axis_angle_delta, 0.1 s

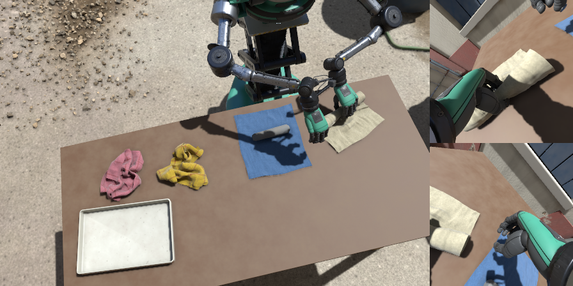R 616 -16 904, -1 0 -100, 97 25 -1, 24, tips 15 27 124, 21 66 125, 4 66 125, -13 67 122, -27 69 109. L 517 144 823, 15 5 -99, -94 -29 -16, 18, tips 18 -28 124, 22 -62 126, 4 -60 125, -12 -59 122, -28 -58 110. Base. Camera 1146 -445 2154, -42 3 -91, 21 97 -7

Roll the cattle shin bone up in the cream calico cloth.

right position: 0.0 0.0 0.0; gripper: 2.4; thumb: 0.0 -0.1 0.0; index: 0.0 0.1 0.0; middle: 0.0 0.1 0.0; ring: 0.0 0.0 0.0; little: -0.1 -0.1 0.0
left position: 0.4 0.2 0.0; rotation: -0.30 0.95 0.00 8.4; gripper: 0.3; thumb: -0.1 -1.9 -0.6; index: -0.1 1.3 -0.4; middle: 0.1 0.5 -0.2; ring: 0.0 0.3 -0.1; little: 0.0 0.1 0.0
base: 0.0 0.0 0.0
